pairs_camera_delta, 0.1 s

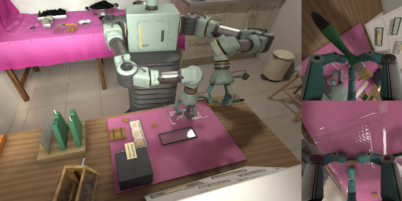R 180 65 937, -1 74 68, -52 58 -63, 29, tips 0 -22 132, 20 12 132, -19 11 132. L 302 17 775, 8 97 21, 25 19 -95, 30, tips 0 25 132, 18 -11 130, -21 -11 131. Base. Camera 688, 1 -74 -67

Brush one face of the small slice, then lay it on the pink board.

R: position x=-1 y=+1 z=+1 grip=+1 thumb thumb_x=+0 thumb_y=+0 thumb_z=+0 index index_x=+0 index_y=+0 index_z=+0 middle middle_x=+0 middle_y=+0 middle_z=+0 | L: position x=+0 y=+0 z=+0 grip=-16 thumb thumb_x=+0 thumb_y=-6 thumb_z=-3 index index_x=+1 index_y=+2 index_z=+0 middle middle_x=+2 middle_y=+5 middle_z=-2 | base forward=+0 left=+0 turn_left=+0.0
